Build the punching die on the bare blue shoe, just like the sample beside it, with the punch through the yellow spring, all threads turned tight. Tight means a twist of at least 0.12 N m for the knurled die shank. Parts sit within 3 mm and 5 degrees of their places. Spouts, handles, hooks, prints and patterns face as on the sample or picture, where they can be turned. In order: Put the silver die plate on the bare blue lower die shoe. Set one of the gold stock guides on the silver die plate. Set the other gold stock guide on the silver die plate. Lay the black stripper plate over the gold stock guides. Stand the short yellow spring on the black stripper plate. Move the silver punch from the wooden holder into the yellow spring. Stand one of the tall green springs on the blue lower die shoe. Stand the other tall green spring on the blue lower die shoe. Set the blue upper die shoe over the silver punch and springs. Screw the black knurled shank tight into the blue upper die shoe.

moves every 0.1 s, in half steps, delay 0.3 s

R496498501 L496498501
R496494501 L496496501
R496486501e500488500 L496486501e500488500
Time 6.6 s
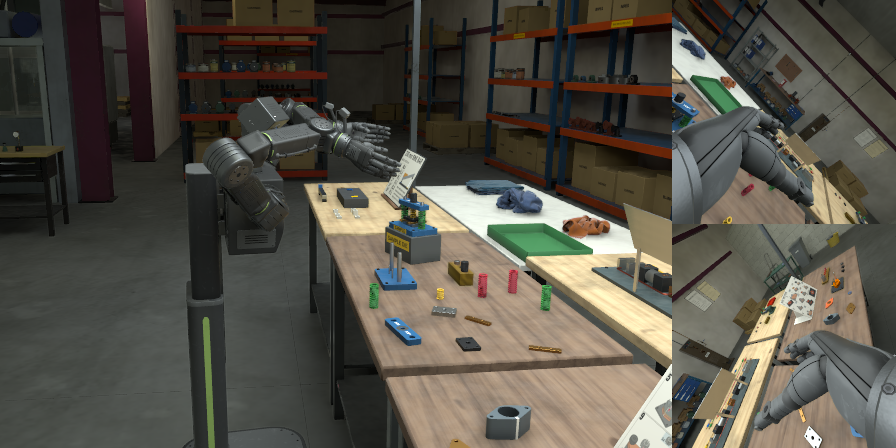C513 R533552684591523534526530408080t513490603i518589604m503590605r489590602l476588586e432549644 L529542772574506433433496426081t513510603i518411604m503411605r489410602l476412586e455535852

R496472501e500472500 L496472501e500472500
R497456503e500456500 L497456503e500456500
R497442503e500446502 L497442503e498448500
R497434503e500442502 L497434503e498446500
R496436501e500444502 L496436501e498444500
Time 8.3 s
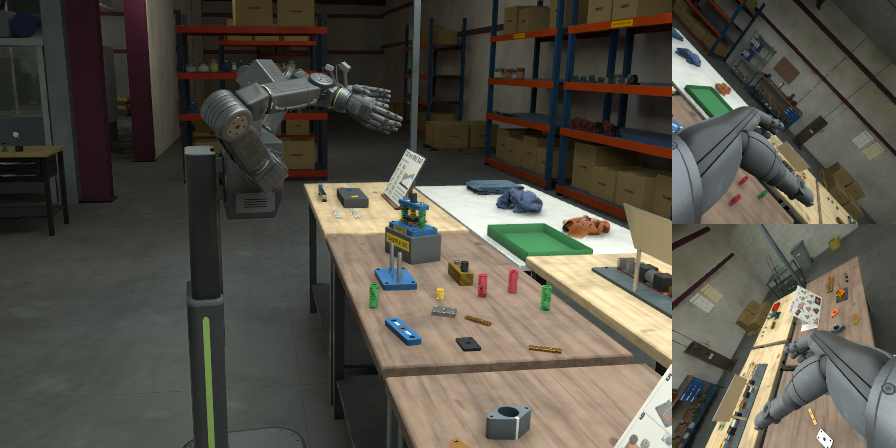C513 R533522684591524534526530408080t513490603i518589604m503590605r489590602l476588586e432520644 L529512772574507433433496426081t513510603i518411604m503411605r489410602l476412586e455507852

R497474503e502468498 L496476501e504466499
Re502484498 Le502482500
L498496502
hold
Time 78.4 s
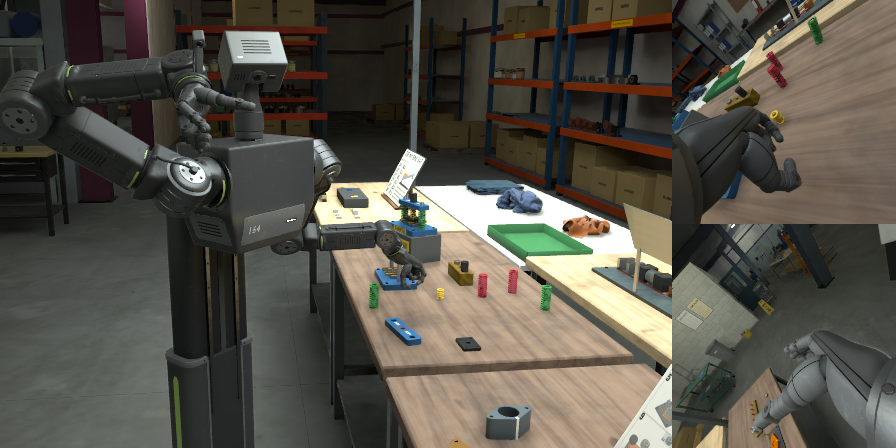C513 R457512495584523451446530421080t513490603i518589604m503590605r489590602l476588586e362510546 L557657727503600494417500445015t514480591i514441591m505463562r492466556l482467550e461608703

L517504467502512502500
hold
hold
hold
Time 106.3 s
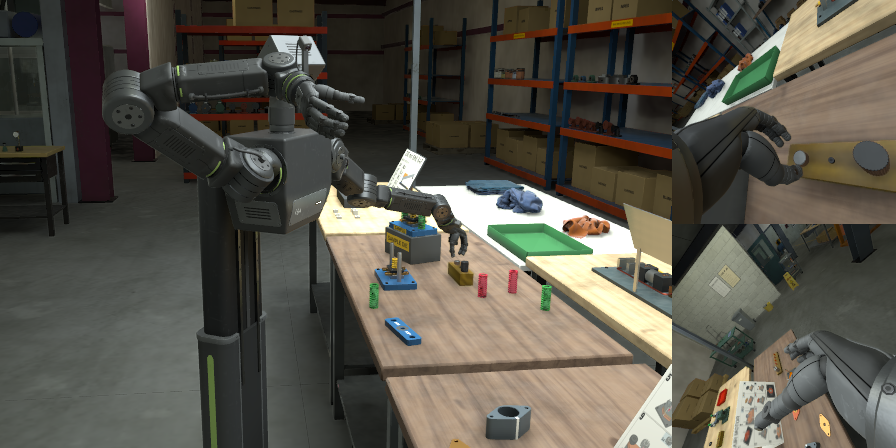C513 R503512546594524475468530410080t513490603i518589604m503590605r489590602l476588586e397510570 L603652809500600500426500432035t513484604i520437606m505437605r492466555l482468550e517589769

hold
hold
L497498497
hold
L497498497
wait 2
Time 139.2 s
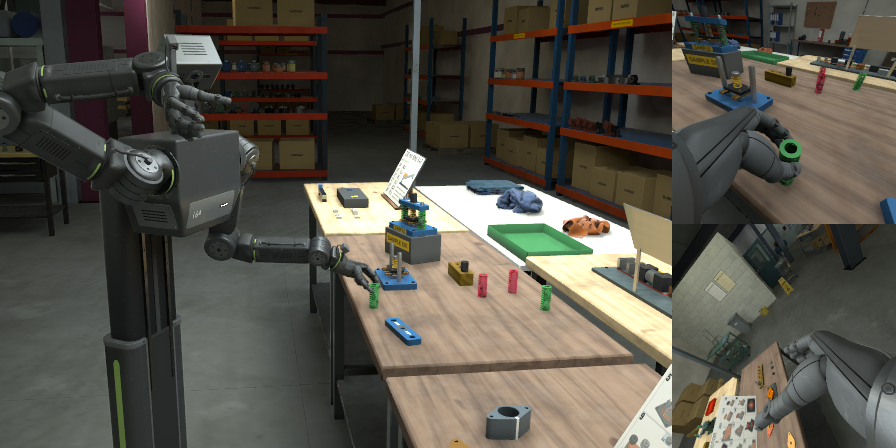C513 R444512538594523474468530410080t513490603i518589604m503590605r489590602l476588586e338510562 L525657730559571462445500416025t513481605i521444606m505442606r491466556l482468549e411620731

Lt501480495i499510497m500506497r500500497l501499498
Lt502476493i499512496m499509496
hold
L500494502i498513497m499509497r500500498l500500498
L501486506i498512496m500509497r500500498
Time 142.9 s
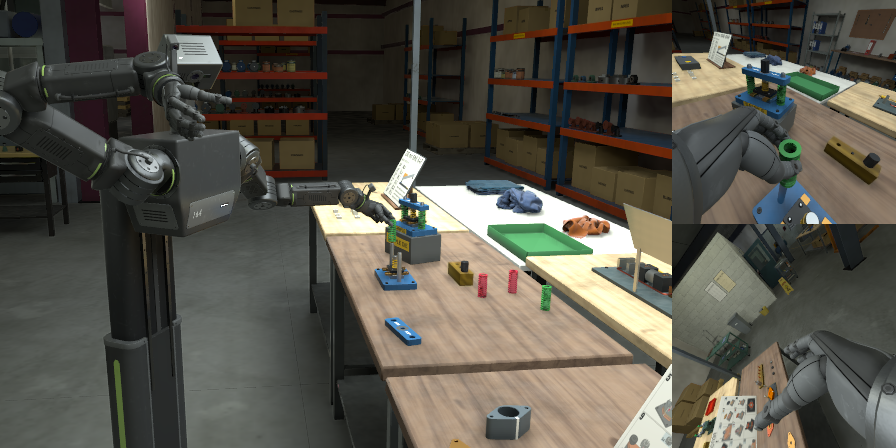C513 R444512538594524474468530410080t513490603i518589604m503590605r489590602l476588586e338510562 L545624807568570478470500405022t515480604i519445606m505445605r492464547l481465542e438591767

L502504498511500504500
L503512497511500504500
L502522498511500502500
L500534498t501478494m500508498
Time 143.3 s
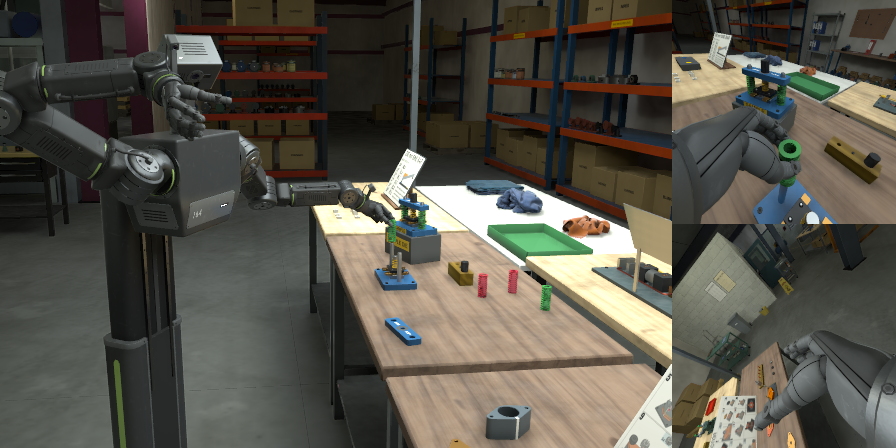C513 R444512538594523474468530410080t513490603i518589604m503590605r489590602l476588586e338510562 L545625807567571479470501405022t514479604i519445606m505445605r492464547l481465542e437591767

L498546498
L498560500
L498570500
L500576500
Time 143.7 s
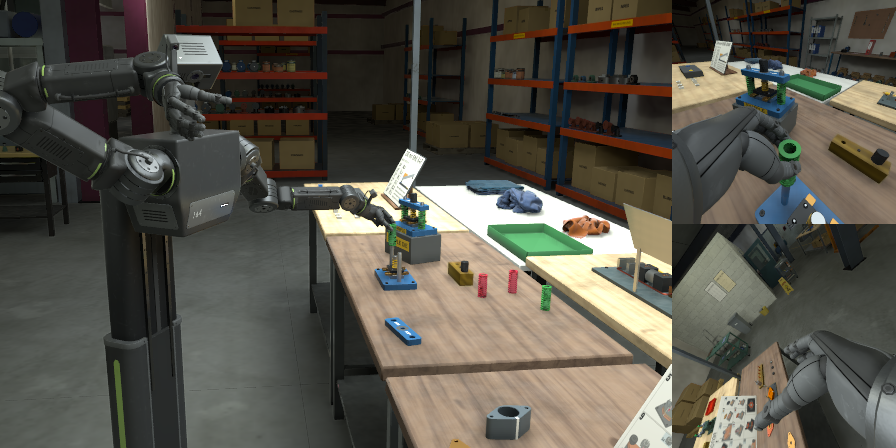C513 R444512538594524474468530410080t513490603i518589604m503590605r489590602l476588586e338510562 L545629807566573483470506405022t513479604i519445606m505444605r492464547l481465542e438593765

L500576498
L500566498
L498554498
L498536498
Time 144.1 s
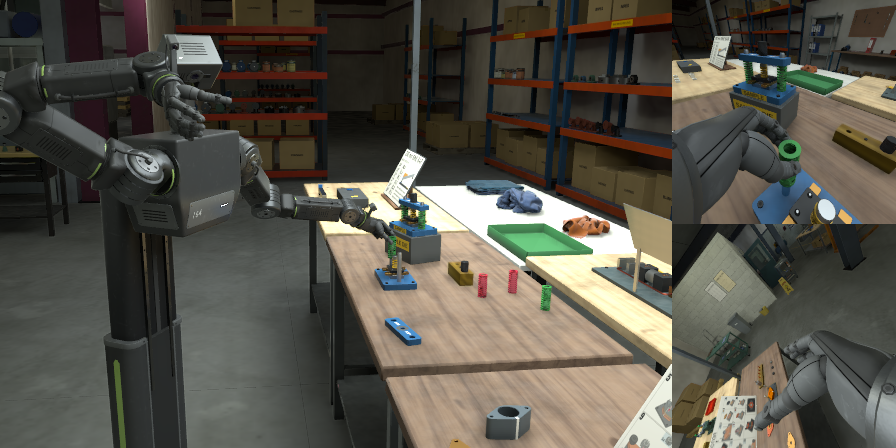C513 R444512538594524474468530410080t513490603i518589604m503590605r489590602l476588586e338510562 L545641807566573483470506405022t513480605i519445606m506445605r492464547l481465542e441596762

L498524498
hold
L498504498t501478493i499514496
hold
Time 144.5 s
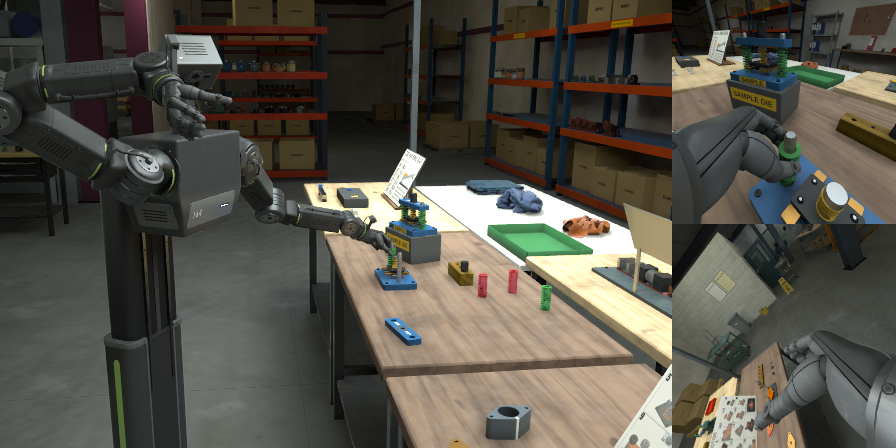C513 R444512538594524474468530410080t513490603i518589604m503590605r489590602l476588586e338510562 L545650807566573483470506405022t513480605i519445606m506444605r492464547l481465542e445599759

hold
hold
Lt500489497i499507498m500504498
L500498500t500501500i499500500m500501500
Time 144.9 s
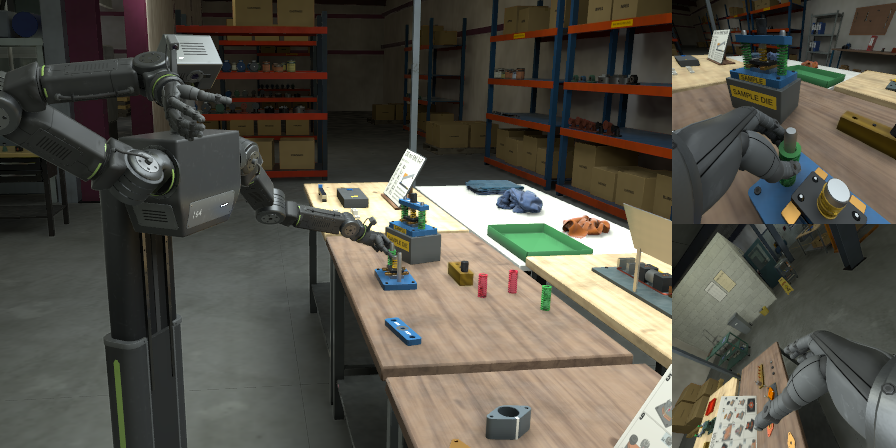C513 R444512538594523474468530410080t513490603i518589604m503590605r489590602l476588586e338510562 L545651807566573483470506405022t513479605i520445606m506444606r492464547l481465542e445600759

Li500499500m500499500
L500494500t500501500i500499500m500498500
L500482498t500501500i500498500m500498500
L498464498t500502500i500497500m500497500
L498434498500500502500t500507500i500491499m500493500r500502502l500501503e475478524
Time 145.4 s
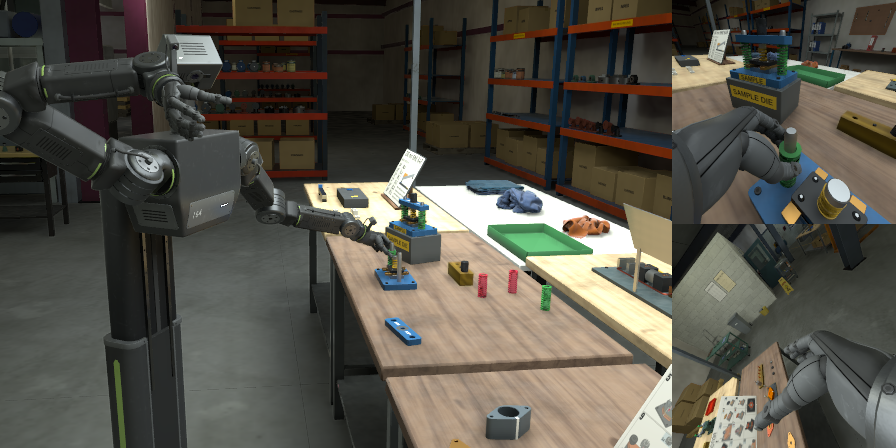C513 R444512538594523474468530410080t513490603i518589604m503590605r489590602l476588586e338510562 L545651807566573483470506405025t513481605i519443606m506443606r492464547l481465542e445600759

L499408496i500491499m500492500r500501502
L504398483500500508500r500502505l501501505
L508406470499500515500r500500504l501501502
L514428452499500523500r500501503
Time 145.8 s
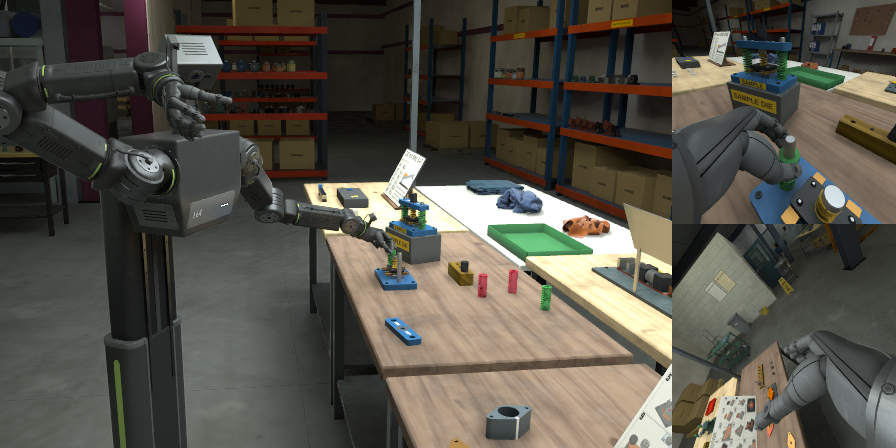C513 R444512538594524474468530410080t513490603i518589604m503590605r489590602l476588586e338510562 L545646807566573483470506405032t513484605i520439606m506439606r492464547l481465543e443599760

L515448441500500527500r500500502l500500501
L514466446501500522500l500500502
L511476459500500516500i500501500r500500502
L505484478
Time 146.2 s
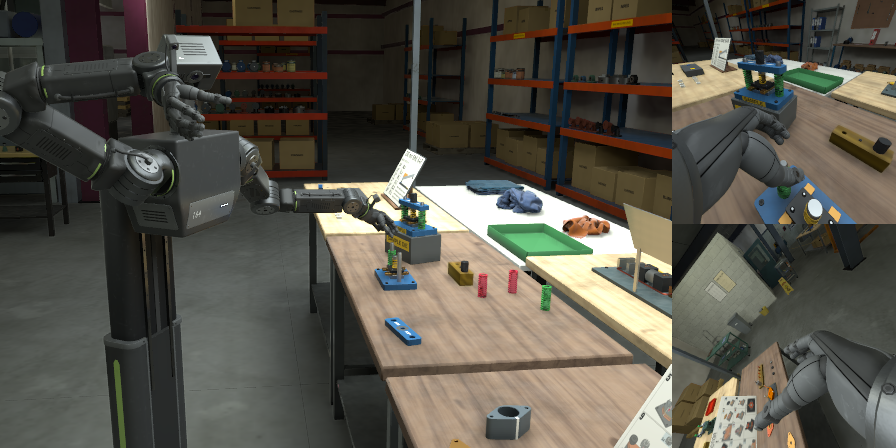C513 R444512538594523474468530410080t513490603i518589604m503590605r489590602l476588586e338510562 L546631803561578483470503405043t513488605i519433605m506433606r492465552l482467547e441593765

Ll500500501
Lt499499500r500500501
hold
Ll501500501
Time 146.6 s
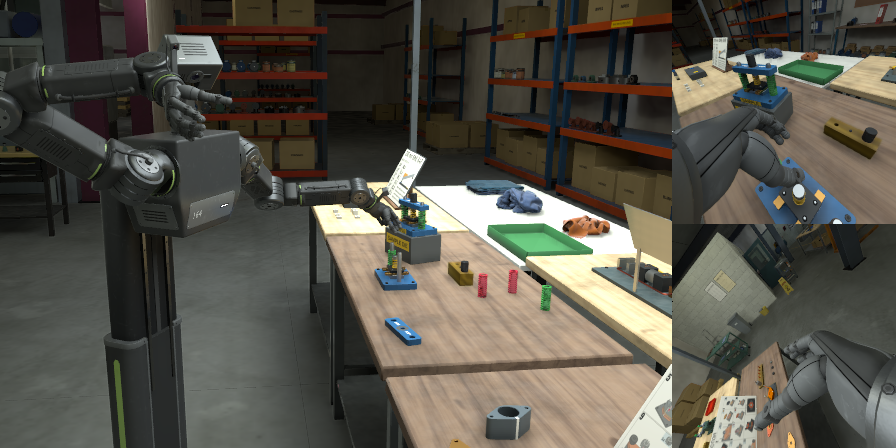C513 R444512538594524474468530410080t513490603i518589604m503590605r489590602l476588586e338510562 L548626795552584484470500405043t513489605i519433605m506433606r492466554l482467549e444590766

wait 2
B500501499
B503506493
B508515480
B515527465
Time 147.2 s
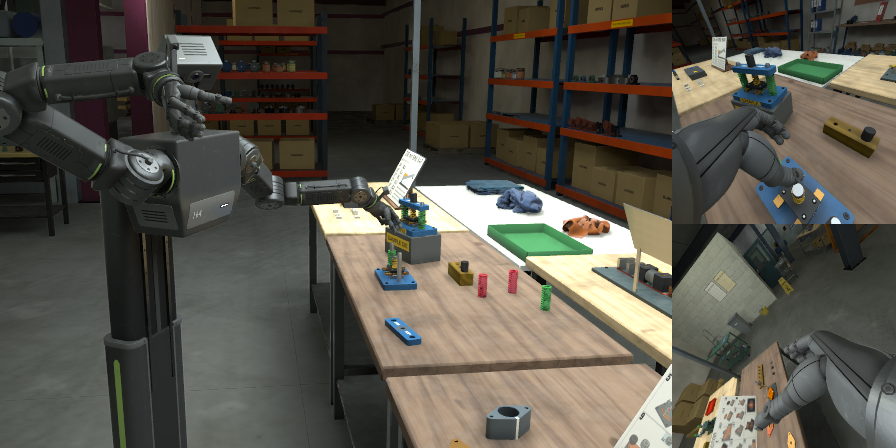C513 R444512538594523474468530410080t513490603i518589604m503590605r489590602l476588586e338510562 L548626795552584483470500405042t512488605i519433605m506433606r492466555l482467550e444590766

B521538451
L510510506 B526547440
B529552432
B532556427
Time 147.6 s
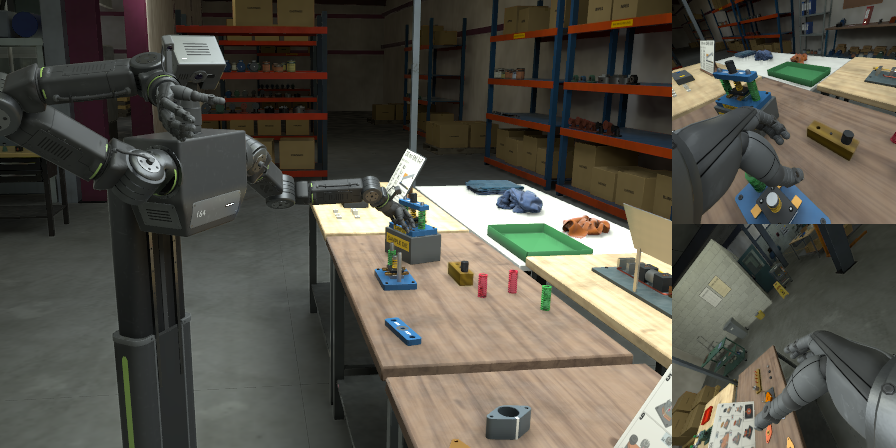C513 R440512539592523468462530413080t513490603i518589604m503590605r489590602l476588586e338510569 L562625789551584480463500407042t512488605i519433605m506433606r492466555l483467550e454590767

B533557425
B533556425
B530552430
B527547438
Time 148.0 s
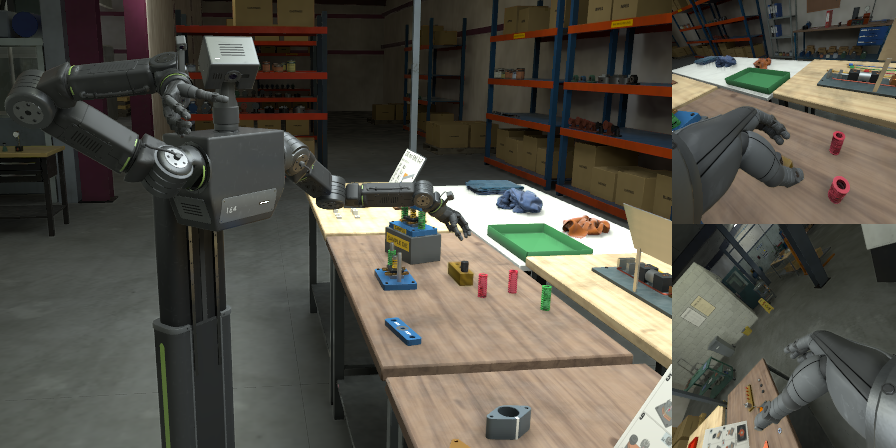C513 R438512548584523451445530422080t513490603i518589604m503590605r489590602l476588586e342510595 L607626768545584470445499416042t512488605i519433605m506433606r492466555l483467550e492590768

B522539449
B516530461
B510519475
hold
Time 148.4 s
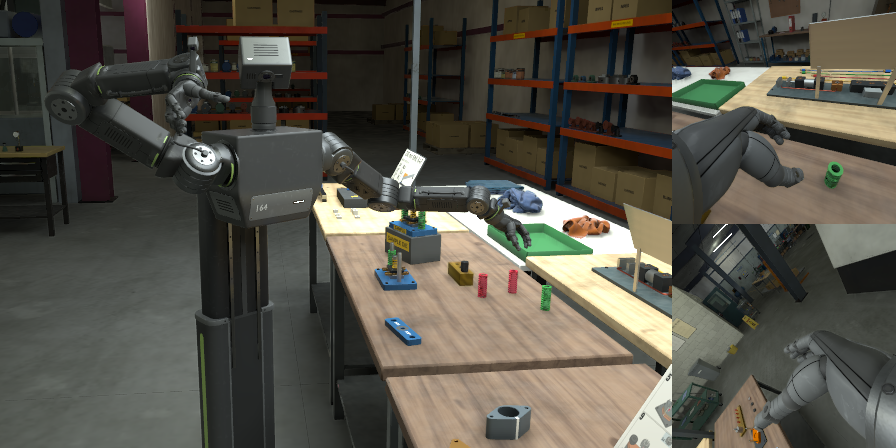C513 R437512554573524435431530434080t513490603i518589604m503590605r489590602l476588586e351510620 L644627738538584462430499428042t512488605i519433605m506433606r492466555l483467550e533590760

hold
hold
hold
hold
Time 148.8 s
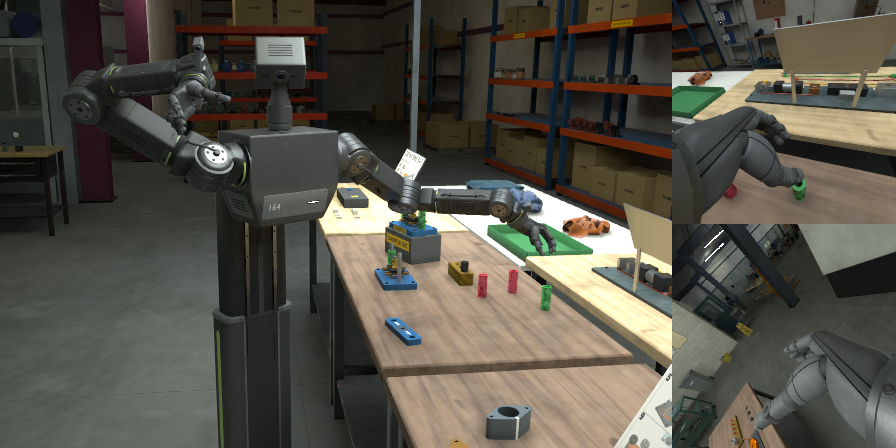C513 R436512556568524431427530438080t513490603i518589604m503590605r489590602l476588586e355511630 L654627727536584460426500433042t512488605i519433605m506433606r492466555l483467550e548590754

hold
hold
hold
hold
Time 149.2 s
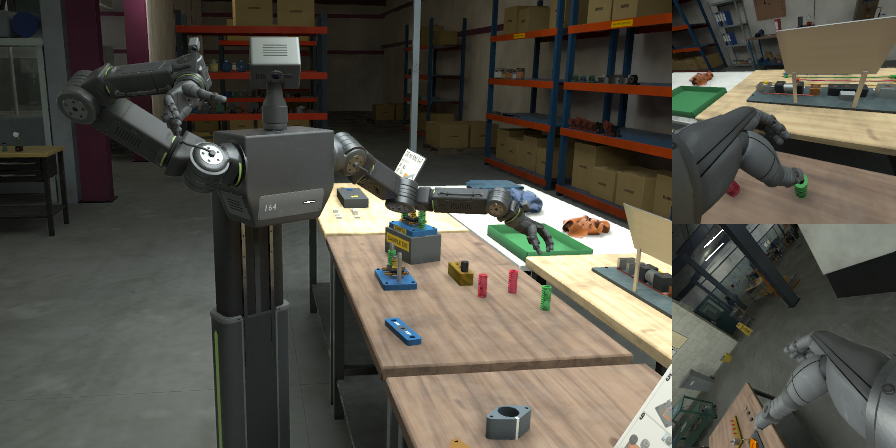C513 R435512556569523431427530438080t513490603i518589604m503590605r489590602l476588586e356510630 L653626728536584460426500433042t512488605i519433605m506433606r492466555l483467550e548590754

hold
hold
hold
L500502500
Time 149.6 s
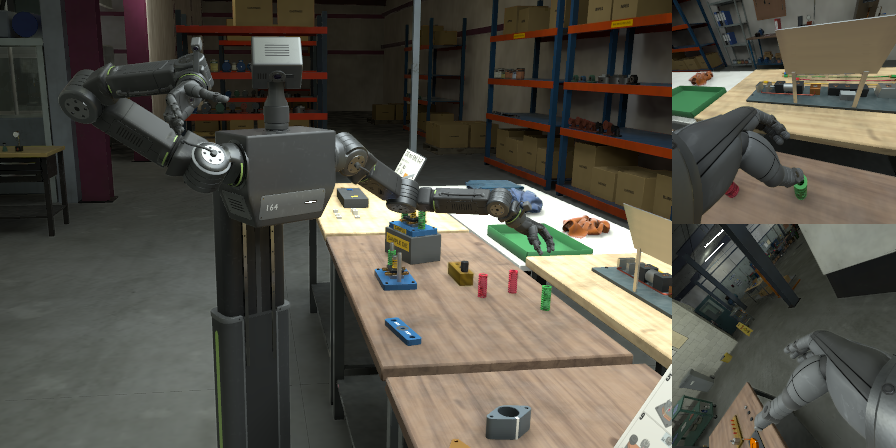C513 R435512556569524431427530438080t513490603i518589604m503590605r489590602l476588586e356510630 L653626728536584460426500433042t512488605i519433605m506433606r492466555l483467550e548590754

L500512500
L500528498
L500554498
L501576496
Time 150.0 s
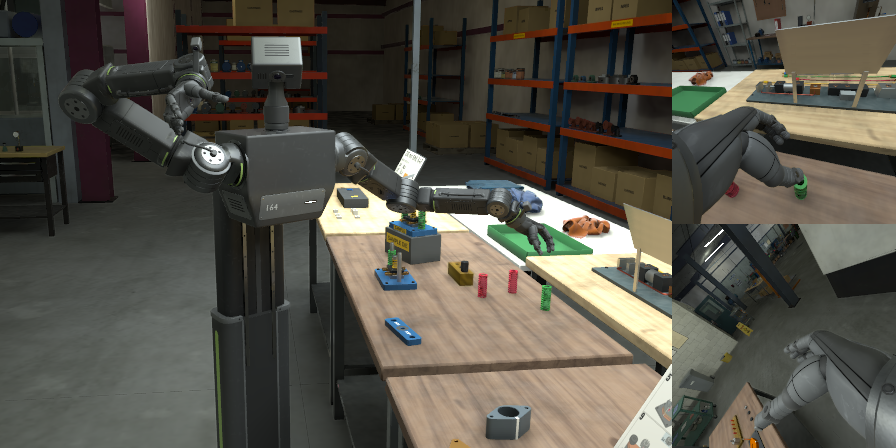C513 R435512556569524431427530438080t513490603i518589604m503590605r489590602l476588586e356510630 L653627728536584460426500433042t512488605i519433605m506433606r492466555l483467550e548590754

L501590496
L501590496
L500574498
L498552498
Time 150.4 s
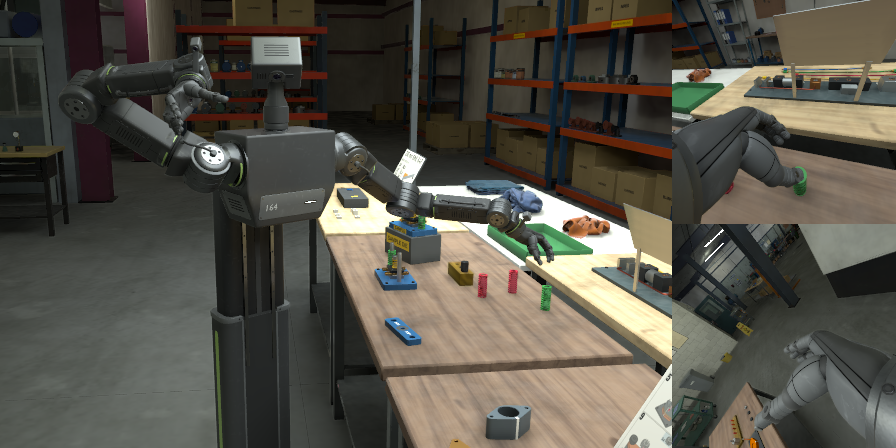C513 R435512556569523431427530438080t513490603i518589604m503590605r489590602l476588586e356510630 L654636727536584460426500433042t512488605i519433605m506433606r492466555l483467550e548593752

L498528500
hold
L498502500
hold
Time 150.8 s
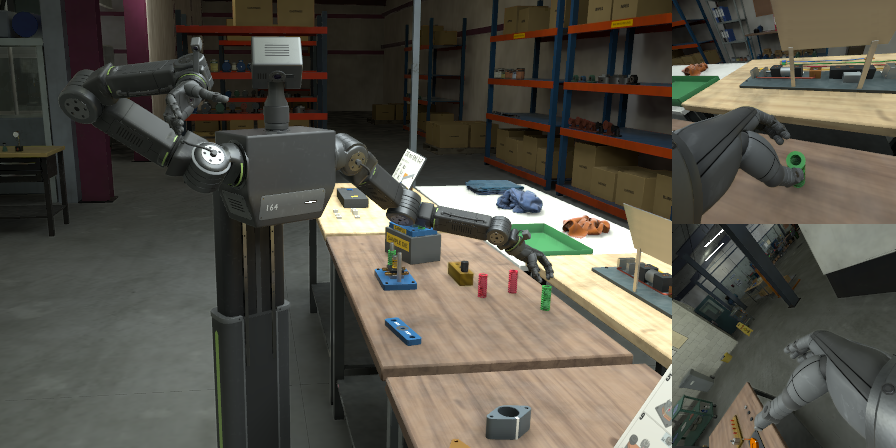C513 R435512556569524431427530438080t513490603i518589604m503590605r489590602l476588586e356510630 L654648727536584460426500433042t512488605i519433605m506433606r492466555l483467550e548598747

hold
hold
hold
L500496502
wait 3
L500506498
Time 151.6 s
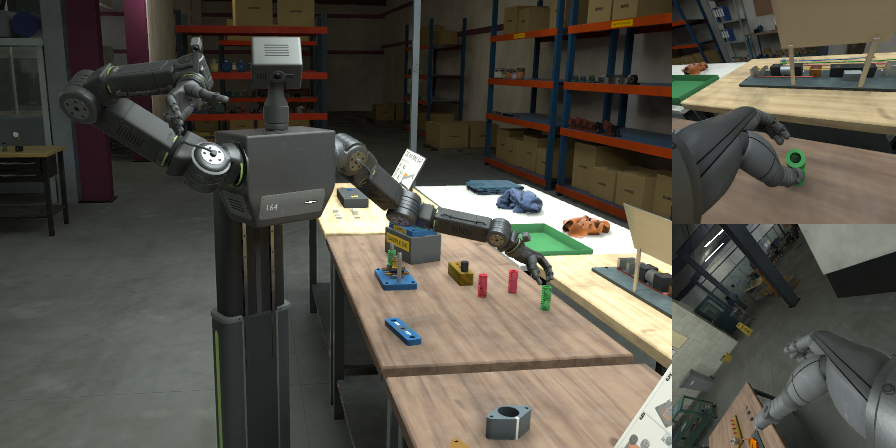C513 R435512556569524431427530438080t513490603i518589604m503590605r489590602l476588586e356510630 L654649727536584460426500433042t512488605i519433605m506433606r492466555l483467550e549599746

L501514496500502498500e503500495
L503526495
L505532493
L503532493
L503526493
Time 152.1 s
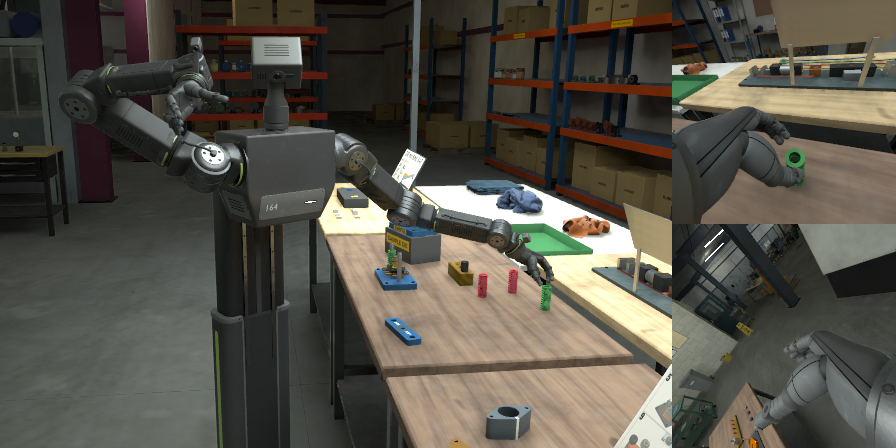C513 R435512556569524431427530438080t513490603i518589604m503590605r489590602l476588586e356510630 L655650727537584460426500433042t512488605i519433605m506433606r492466555l483467550e549599746

hold
hold
hold
hold
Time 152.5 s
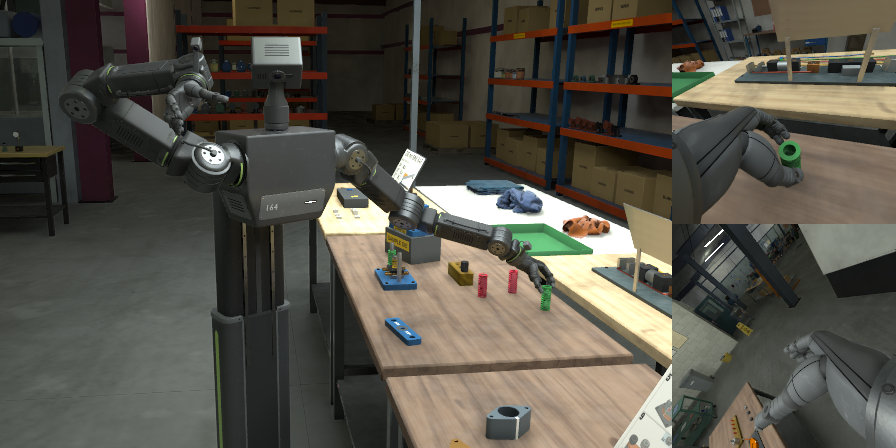C513 R435512556569524431427530438080t513490603i518589604m503590605r489590602l476588586e356510630 L656656725537584459426500433042t512488605i519433605m506433606r492466555l483467550e550600742

Lt500495500i500505500m500506500
hold
Lt500495500i500505500m500506500
Lt500495500i500505500m500506500
Lt500495500i500505500m500506500
Lt500495500i500505500m500506500
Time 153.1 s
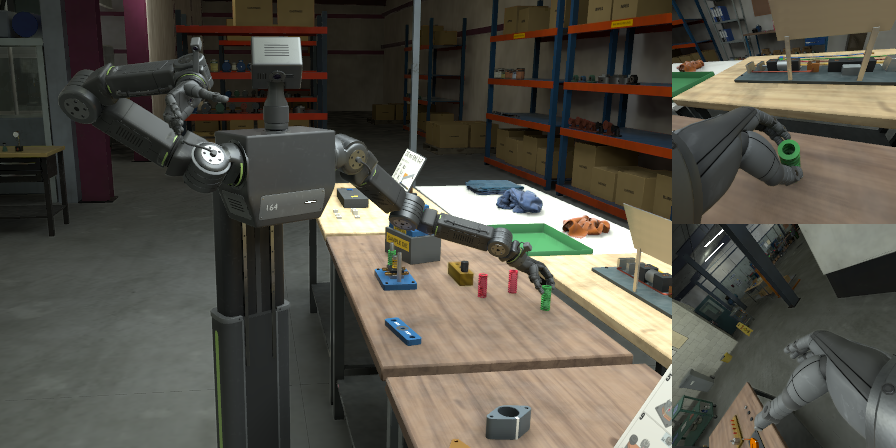C513 R435512556569524431427530438080t513490603i518589604m503590605r489590602l476588586e356510630 L656656725537584459426500433035t512485605i519437605m506438606r492466555l483467550e550600742

Lt500499500i500505500m500502499
Li500505500
Lt501492498i500502499m499505498
Lt501483496i500504499m499508498r500500498l500500498
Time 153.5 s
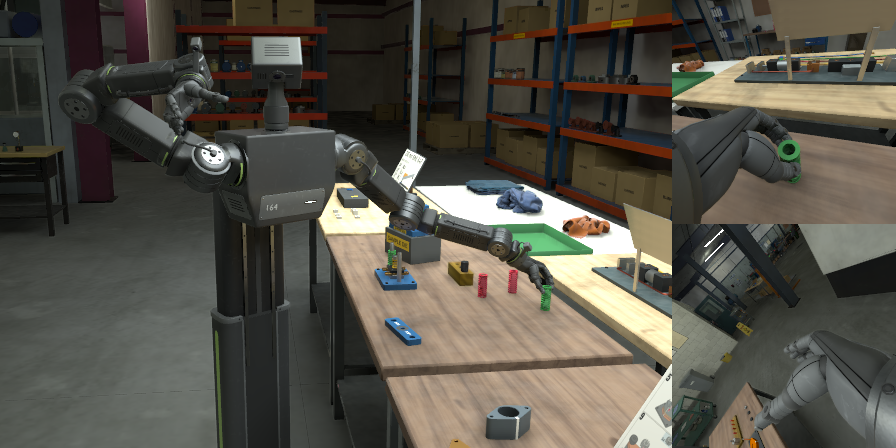C513 R435512556569524431427530438080t513490603i518589604m503590605r489590602l476588586e356510630 L656656725537584459426500433025t512481605i520443606m506443606r492466555l483467550e550600742

Lt502476493i499508497m499511496
Lt502477493i499510497m500511496r500500497l500500498
L498494500i498511497m500513496l500500498
L496484501m500512495r500500498
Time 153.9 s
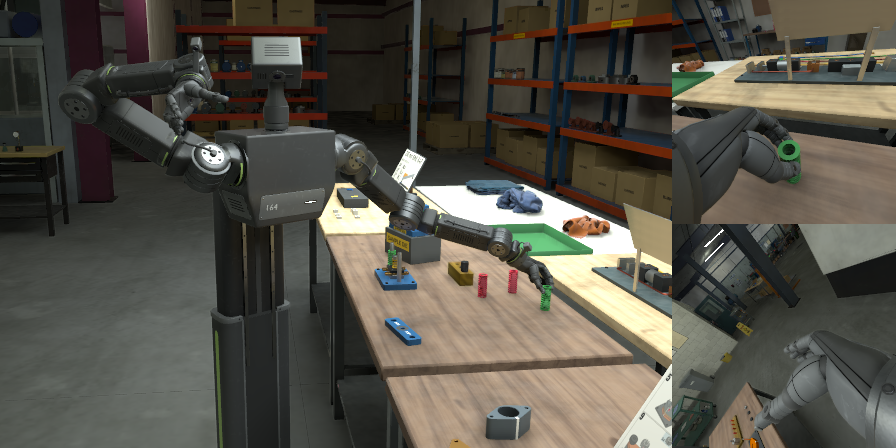C513 R435512556569524431427530438080t513490603i518589604m503590605r489590602l476588586e356510630 L656656725537584459426500433023t513479605i520444606m505444606r492466554l482467549e550600742

L489464498500502500500r500500498l501500498
L479440497500506500500r500500498
L466418493500510500500
L453402492500514500500r500500498l500500498
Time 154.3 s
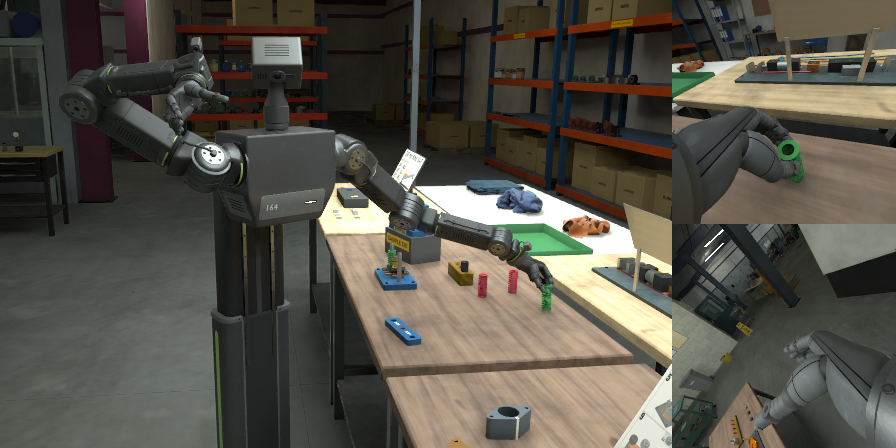C513 R435512556569524431427530438080t513490603i518589604m503590605r489590602l476588586e356510630 L655655725537584459426500433022t513479605i520445605m506445606r492466552l482467547e550600742

L444396490500514500500e460462570
L444396488500514500500e461462562
L450410489500512500500m499511496r499499498l500499499e468468548
L463432490500510500500e476478532
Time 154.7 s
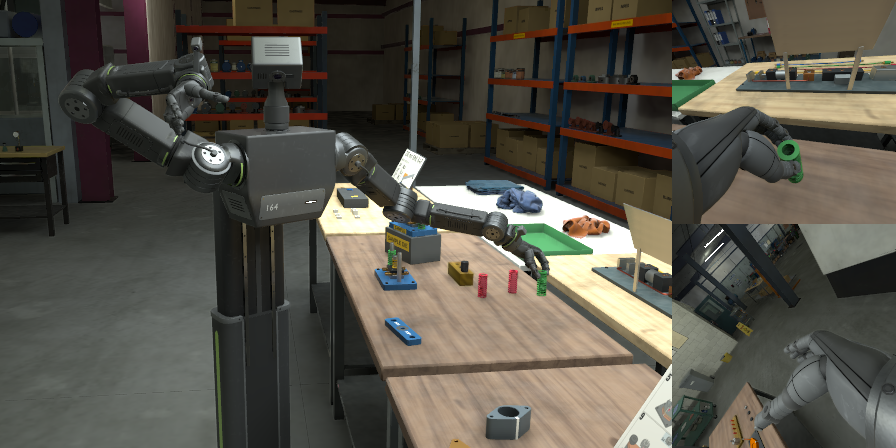C513 R435512556569524431427530438080t513490603i518589604m503590605r489590602l476588586e356510630 L650642724534584458422500437022t513479605i520445605m506445606r492466550l483467545e546597751

L476456495
hold
L496490499
Lr500499499l500499499
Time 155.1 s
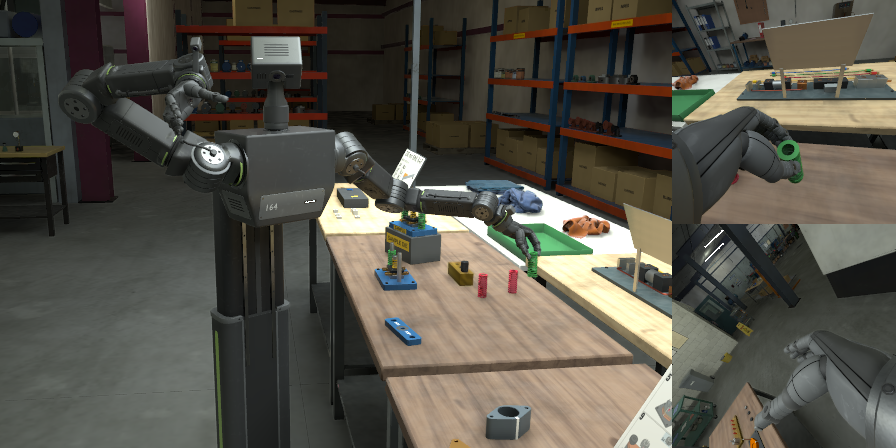C513 R435512556569523431427530438080t513490603i518589604m503590605r489590602l476588586e356510630 L642628723532584456418501442022t513479605i519445605m505445606r491465548l482466543e540591760

hold
hold
B498498502
B490493507
B479486514
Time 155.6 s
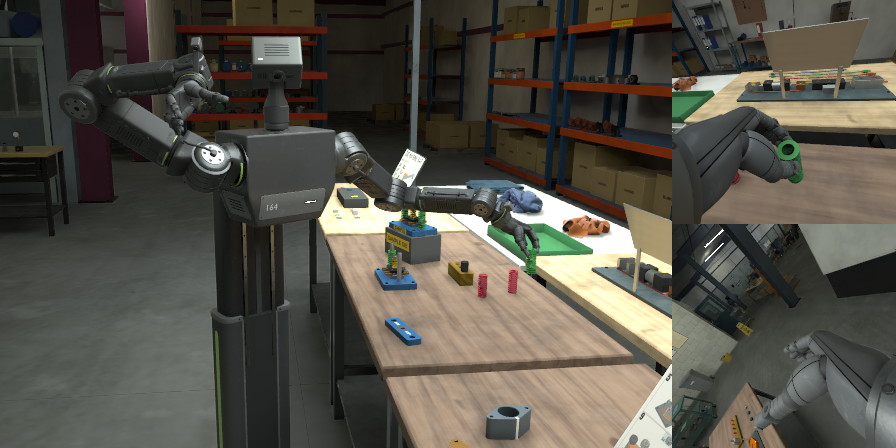C513 R435512556569523431427530438080t513490603i518589604m503590605r489590602l476588586e356510630 L641626723531584456418500443022t513479605i519445605m505445606r491465547l482465543e539591761

B468479521
L485490505 B460472528
B453466533
Lt501478493r500499500 B448463536
